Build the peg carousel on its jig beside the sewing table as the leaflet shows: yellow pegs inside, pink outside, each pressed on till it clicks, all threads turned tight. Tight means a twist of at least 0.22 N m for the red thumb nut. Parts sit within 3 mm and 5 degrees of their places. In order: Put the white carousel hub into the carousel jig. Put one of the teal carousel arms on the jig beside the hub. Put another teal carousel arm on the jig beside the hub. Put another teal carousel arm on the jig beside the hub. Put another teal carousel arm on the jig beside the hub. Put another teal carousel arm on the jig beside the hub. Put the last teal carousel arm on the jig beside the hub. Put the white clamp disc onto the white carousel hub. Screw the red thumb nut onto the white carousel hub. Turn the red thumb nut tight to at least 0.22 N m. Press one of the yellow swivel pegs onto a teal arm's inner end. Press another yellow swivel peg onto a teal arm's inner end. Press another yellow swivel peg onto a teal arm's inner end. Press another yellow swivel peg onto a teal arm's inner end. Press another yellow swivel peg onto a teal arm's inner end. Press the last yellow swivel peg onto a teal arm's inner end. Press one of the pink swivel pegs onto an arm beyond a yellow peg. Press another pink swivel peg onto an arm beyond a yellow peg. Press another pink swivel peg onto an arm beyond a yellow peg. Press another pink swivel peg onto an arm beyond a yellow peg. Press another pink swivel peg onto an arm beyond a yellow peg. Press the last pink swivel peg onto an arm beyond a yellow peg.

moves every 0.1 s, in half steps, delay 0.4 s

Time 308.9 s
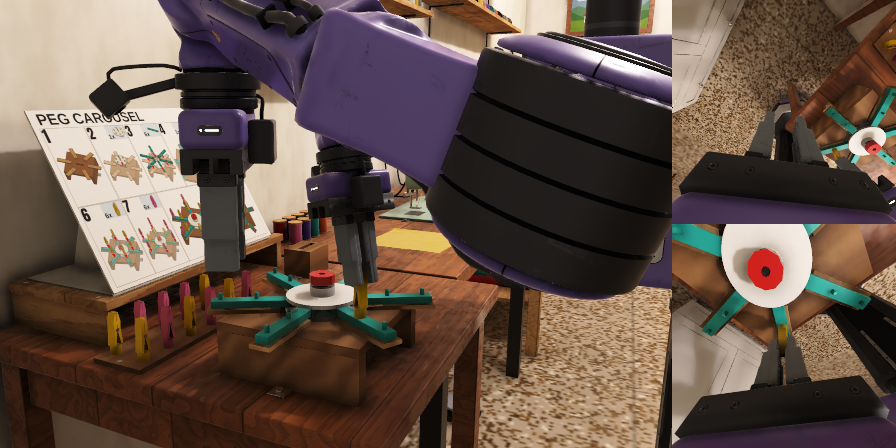C512 R508556419513597479583501556011e530505509 L477537374500600500496500600028e526509311

hold
R500504500e500510503
R502508501e500512503
R502508501e500512503
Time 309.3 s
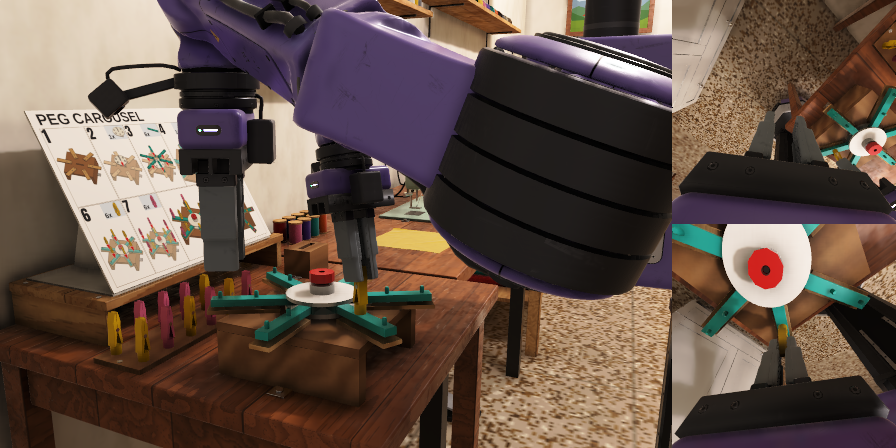C512 R508555419513597479583501556011e530504509 L477537374500600500496500600028e526509311

R502504501500500500513
hold
hold
hold
R500496500
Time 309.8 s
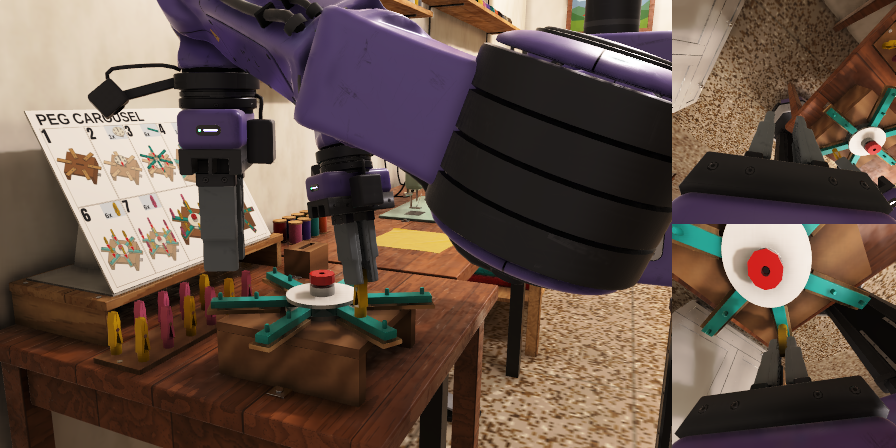C512 R508556419513597479583501556011e530505509 L477537374500600500496500600028e526508311

R500476500
R497456503500502500500
R481452518502510501500
R462464538503520503500e507474522
R439480561507532504500e511482533
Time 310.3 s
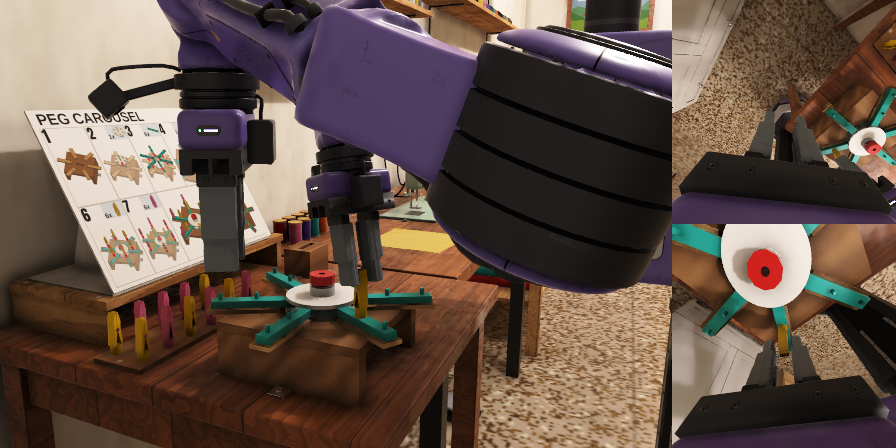C512 R508556419513597479583501556024e530505509 L477537374500600500496500600028e526508311

R423490579510540504500e514482539
R414496590510544504500e512482535
R410498594510546504500e512484532
R410500594510546504500e510484525
